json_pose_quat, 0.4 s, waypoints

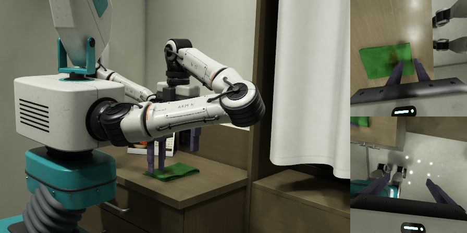R 244 -239 1086, 0 0 -100, 0 -100 0, 128. L 467 99 876, 0 0 -100, -100 1 0, 40. Camera -615 -1120 1405, 68 71 -20, 72 -69 2
{"right": {"position": [0.244, -0.239, 1.086], "rotation": [0.001, -1.000, 0.001, 0.000], "gripper": 0.128}, "left": {"position": [0.467, 0.099, 0.876], "rotation": [0.000, -0.704, 0.710, 0.000], "gripper": 0.040}}

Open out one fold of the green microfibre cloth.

{"left": {"position": [0.466, 0.098, 0.862]}}
